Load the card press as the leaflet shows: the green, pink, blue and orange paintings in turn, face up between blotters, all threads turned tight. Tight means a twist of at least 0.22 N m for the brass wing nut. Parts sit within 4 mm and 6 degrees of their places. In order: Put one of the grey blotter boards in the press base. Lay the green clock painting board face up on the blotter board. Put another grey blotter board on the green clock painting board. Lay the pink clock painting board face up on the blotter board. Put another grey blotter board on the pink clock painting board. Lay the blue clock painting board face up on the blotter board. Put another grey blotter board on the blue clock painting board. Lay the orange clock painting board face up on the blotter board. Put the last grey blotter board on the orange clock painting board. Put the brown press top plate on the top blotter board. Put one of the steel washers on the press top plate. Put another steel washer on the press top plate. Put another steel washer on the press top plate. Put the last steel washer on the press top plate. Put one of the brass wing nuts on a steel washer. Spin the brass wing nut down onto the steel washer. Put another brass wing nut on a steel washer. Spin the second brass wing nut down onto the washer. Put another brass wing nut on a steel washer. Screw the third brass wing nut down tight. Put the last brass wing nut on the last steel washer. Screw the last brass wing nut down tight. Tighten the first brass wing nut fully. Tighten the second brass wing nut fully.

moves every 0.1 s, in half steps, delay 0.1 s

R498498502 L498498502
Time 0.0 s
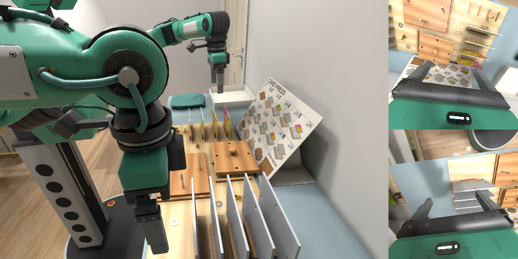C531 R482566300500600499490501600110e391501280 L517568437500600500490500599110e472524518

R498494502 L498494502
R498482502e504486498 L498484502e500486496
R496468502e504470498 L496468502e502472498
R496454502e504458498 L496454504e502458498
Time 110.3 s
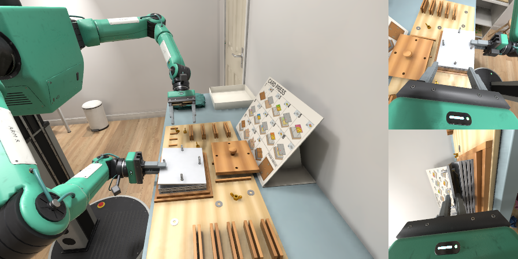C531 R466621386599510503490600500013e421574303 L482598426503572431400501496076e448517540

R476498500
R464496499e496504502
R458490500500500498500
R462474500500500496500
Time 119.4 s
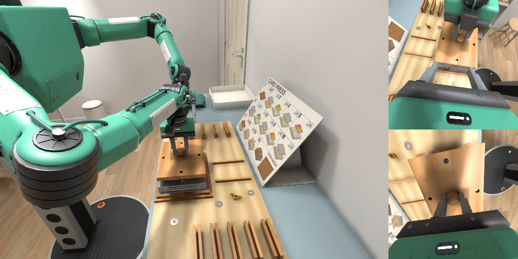C531 R480612393500600501400500497031e444547308 L482598426503572431400501496076e448517540

R498498500
hold
hold
R498498500 L498500504506500501465
R498504500 L497502508512500499500
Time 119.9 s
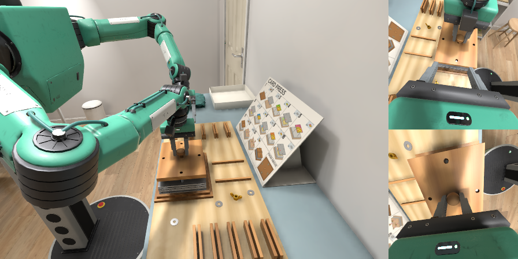C531 R480612393500600501400500497031e444547308 L482599426503572431400501496076e448516540

R498512500 L499504514520500500500
R498518500 L500508520528500501500
R496520500 L503508528536500501500
R496518502 L503510532540500502500
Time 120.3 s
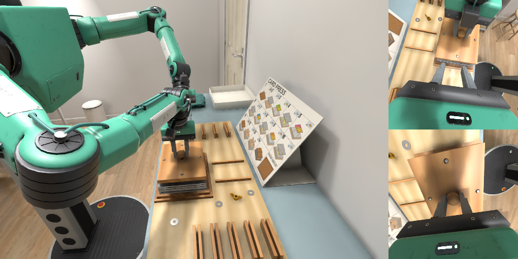C531 R480615393500600501400500497031e444548308 L483600429503581441400501496041e451508535

R498512502 L505510535542500500500e517456445
R498506502 L505508537544500500500e515472453
R498502500 L503508536544500502500e514490459
R498502500500500500515 L503508534544498502500e514494457
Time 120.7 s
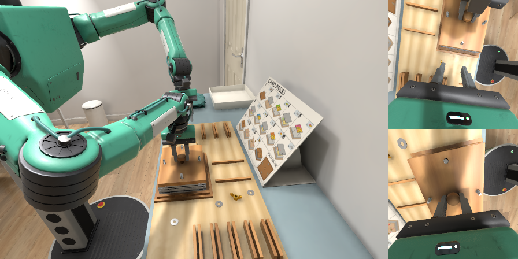C531 R480618393500600501400500497031e444550309 L484602436502595468400501497041e454497525

L503506530538500502500e515494453
L504504526532500501500e512498461
L500502518522500500500e508508479
R498492502 L497500512514500499500e505514492
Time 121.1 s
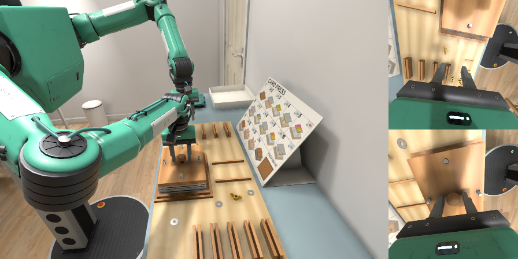C531 R480619392500600501400500497046e443550309 L485604442501600495400501496041e456496517

R498478502
R498464502
R498454500
R498452500
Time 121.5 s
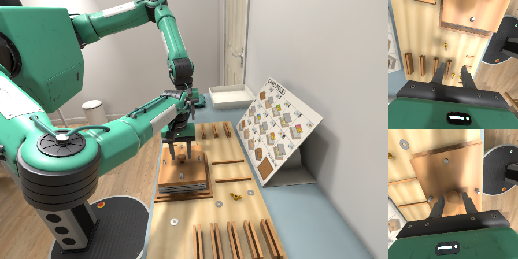C531 R480615393500600501400500497046e444549308 L485604444501600501400501496041e457497515

R498464502e506480499
R498478502
hold
hold
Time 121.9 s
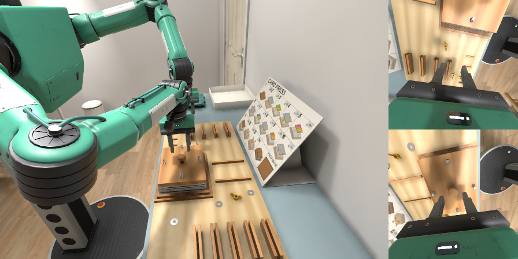C531 R480608392500600501400500497046e445545307 L485604444501600501400501496041e457497515

hold
R510498497500500500494 L500500502500490500500
R525500490 L504504502500476500500
R550502479 L508510501500452500500
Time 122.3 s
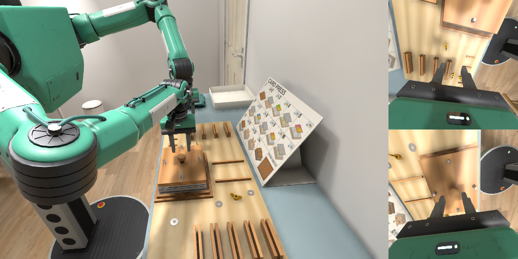C531 R482608392500600501400500497040e445545307 L485604444501600501400501491041e457497515

R573504469 L512512501500430500500
R592506459 L516516502500412500500e506532499
R603512456 L518518502500402498500e506536501
R607520454498500498500 L518520504500396498500e504526496
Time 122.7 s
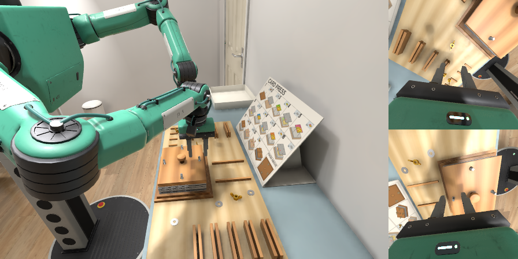C531 R498609384499600501400499497040e446544308 L489607444500600501419501441041e458500514

R605530456 L518518502500398498500e505514486
R599544457 L516518502500404500500e506512484
R594554459 L514514501498416500500
R590558460 L512510503500438500500e502520500
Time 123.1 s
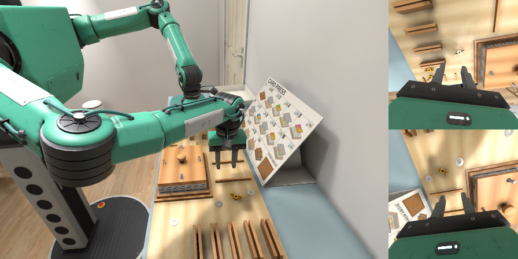C531 R520617375499600500400499497040e450545315 L493612444500600501478501402041e459503513

R582552466 L506506503500460500500e501530508
R563540474 L502502502500480498500
R542528482 L498500502500492498500
R521514490
